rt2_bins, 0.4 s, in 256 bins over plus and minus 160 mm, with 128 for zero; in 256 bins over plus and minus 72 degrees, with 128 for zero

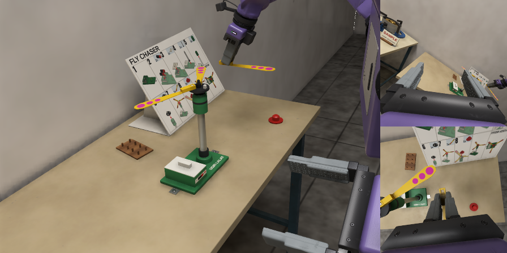R 507 -237 273, 41 -7 -91, -18 -98 0, 14. L 250 483 349, 97 -22 -7, -17 -89 43, 94. Base. Camera 220 872 670, 32 -82 -48, -94 -32 -8

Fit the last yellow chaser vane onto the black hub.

0 128 207 149 128 128 124 255 128 128 128 128 128 128 0 128 128 128
